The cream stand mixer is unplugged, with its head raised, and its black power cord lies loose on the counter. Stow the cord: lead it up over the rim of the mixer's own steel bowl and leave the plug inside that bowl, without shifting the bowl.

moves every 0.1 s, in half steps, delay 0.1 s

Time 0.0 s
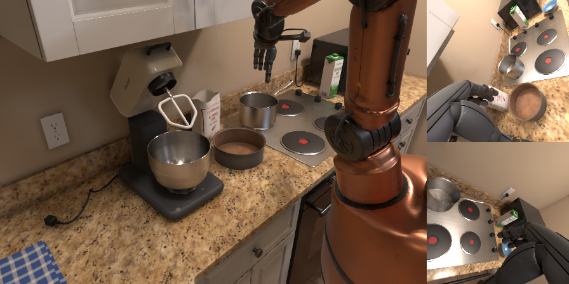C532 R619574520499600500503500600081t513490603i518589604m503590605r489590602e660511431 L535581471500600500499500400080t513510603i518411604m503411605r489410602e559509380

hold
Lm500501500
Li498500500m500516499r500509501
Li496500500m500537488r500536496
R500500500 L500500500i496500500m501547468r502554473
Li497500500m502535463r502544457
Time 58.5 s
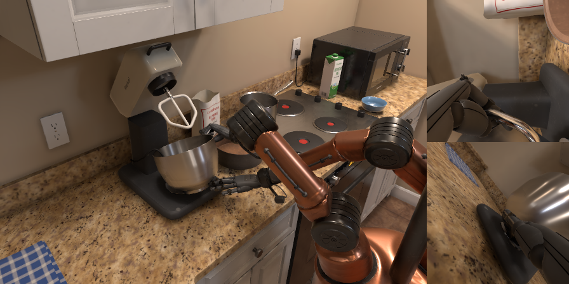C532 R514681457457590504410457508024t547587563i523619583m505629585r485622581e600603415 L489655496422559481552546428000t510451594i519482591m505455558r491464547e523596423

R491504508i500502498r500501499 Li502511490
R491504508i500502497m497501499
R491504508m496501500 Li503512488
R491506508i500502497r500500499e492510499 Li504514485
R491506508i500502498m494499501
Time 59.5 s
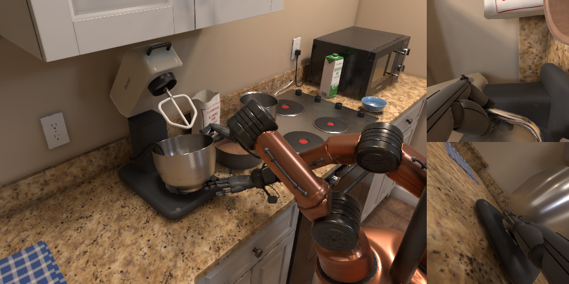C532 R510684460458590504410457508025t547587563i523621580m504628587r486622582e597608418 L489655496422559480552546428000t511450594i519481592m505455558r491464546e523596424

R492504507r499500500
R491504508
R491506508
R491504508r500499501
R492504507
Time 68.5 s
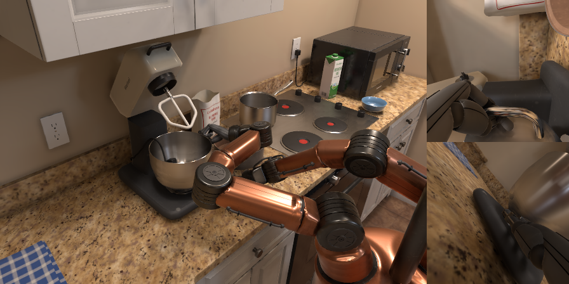C532 R504689465458591505410458509024t547587563i522620581m504628587r485621582e595616423 L488655494422559481552546428000t511450593i519482591m505455558r491463546e499638419

hold
Rm499501499
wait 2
Rm500501499
hold
Rm500502498
hold
Lt496511506i497496502m500500499
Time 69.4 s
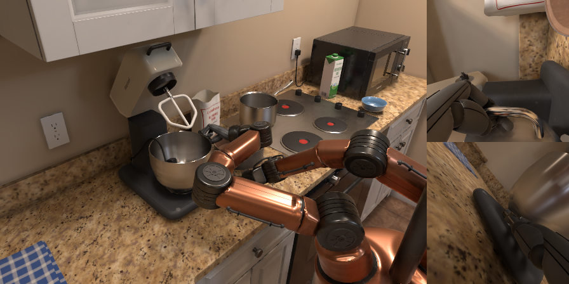C532 R504689465458591505410458509025t547587563i522620581m504629586r485621582e595616423 L488655494422559481552546428000t511450593i519482591m505455558r491463546e499638419

Rm500502498 Lt493526506i497492504
Lt493530506i498492504m500500499
L499500498t491534504i500490505m500499500
Lt490531502i500489506
Rm499500500 Lt489527500i500488506m500500501
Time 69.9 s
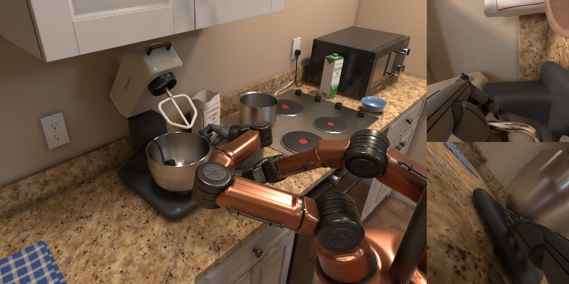C532 R504689465458591504410458509026t547587563i522620581m504630584r485621582e595616423 L488655495422559481552546428007t503483601i517471596m505455558r491464547e499638419

Rm500499501 Lt488521498i500487506m500501500
L497500497t489512497i500487505m500500499
Li501486504
Lt495502498i501486503
Lt494502497i500486502
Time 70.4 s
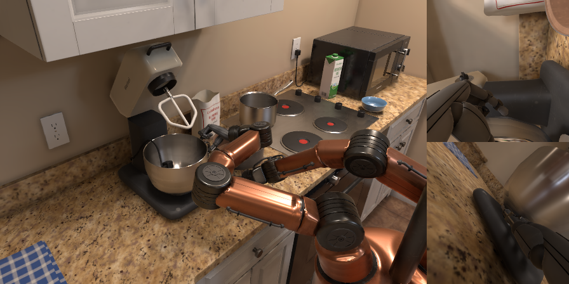C532 R504689465458591504410458509025t547587563i522620581m504629585r485621582e594616423 L488655494422559481552546428039t489503598i517448604m505455557r491464547e499638419

Lt493502497i500485502
Lt492502496i500485501
Lt492502495i501489500
Lt492502495
Lt494502496
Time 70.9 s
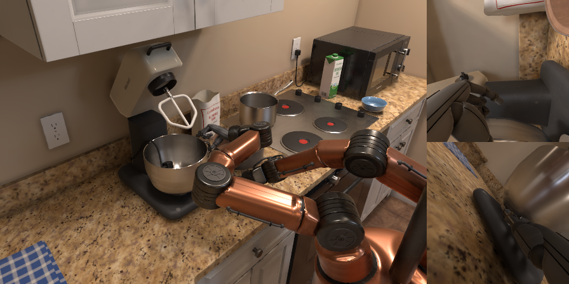C532 R504689465458591504410458509025t547587563i522620581m504629585r485621582e594616423 L488655494422559481552546428051t479507593i518431605m505455557r491464547e499638419

Lt496503496i500499500
Lt498504497
Lt499504497
Lt500504498
hold
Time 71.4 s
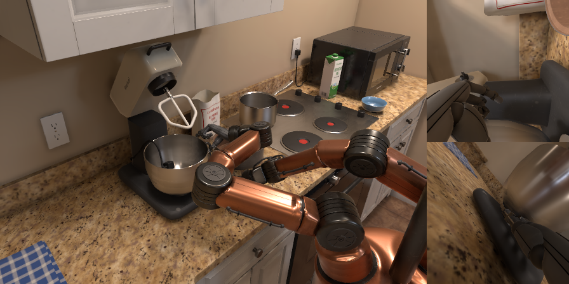C532 R504689465458591504410458509025t547587563i522620581m504629585r485621582e594616423 L488655494422559481552546428057t475513588i518430605m505455557r491464547e499638419

Lt500501499
Lt500501499
hold
Lt499501499
hold
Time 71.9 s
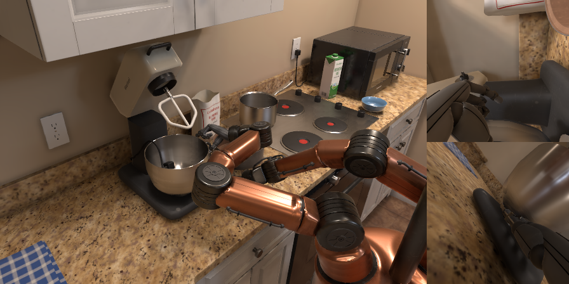C532 R504689465458591504410458509025t547587563i522620581m504629585r485621582e594616423 L488655494422559481552546428059t477514588i518430605m505455557r491464547e499638419

hold
hold
hold
Lt500501499
hold
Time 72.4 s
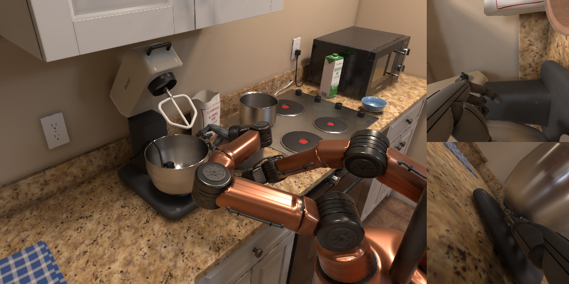C532 R504689465458591504410458509025t547587563i522620581m504629585r485621582e594616423 L488655494422559481552546428060t476515587i518430605m505455557r491464547e499638419

hold
Lt499501499
Lt499501498
Lt499502498
hold
